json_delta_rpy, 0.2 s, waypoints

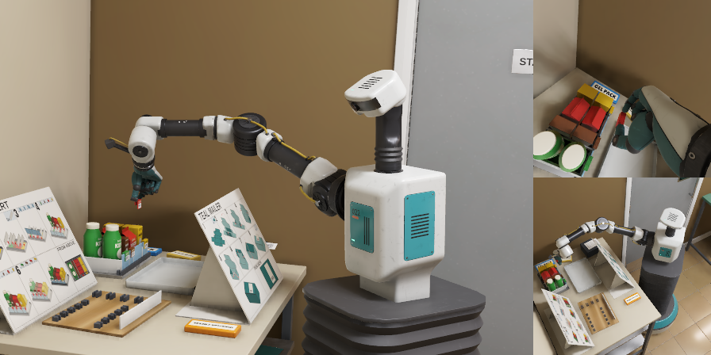R 346 -748 1066, 13 -12 -99, -66 -75 0, 15, tips 16 26 107, 17 66 108, 6 45 63, -10 42 56, -22 41 51. Base. Camera 1156 1289 1470, -52 -84 -14, -85 52 5

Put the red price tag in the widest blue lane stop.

{"arm": {"position": {"x": -0.1, "y": 0.1, "z": 0.1}, "rotation": {"roll": 0.0, "pitch": 0.1, "yaw": 0.0}, "grip": 0.00, "thumb": {"thumb_x": -0.3, "thumb_y": 4.9, "thumb_z": -2.3}, "index": {"index_x": 1.1, "index_y": -6.9, "index_z": -2.7}, "ring": {"ring_x": -0.1, "ring_y": 0.2, "ring_z": -0.3}, "little": {"little_x": 0.4, "little_y": 0.0, "little_z": 0.0}}, "base": {"forward": -11.1, "left": -10.7, "turn_left": -0.4}}
